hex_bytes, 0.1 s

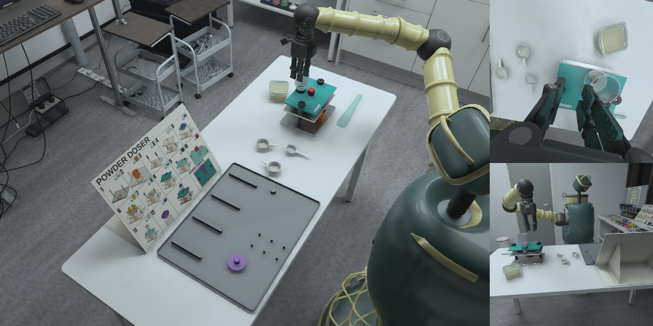R 198 936 1289, -1 100 0, 61 0 79, 30. Base. Camera 1185, -1 75 67, 100 1 0

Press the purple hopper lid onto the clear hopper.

7B26EA842800800800BB1800800800
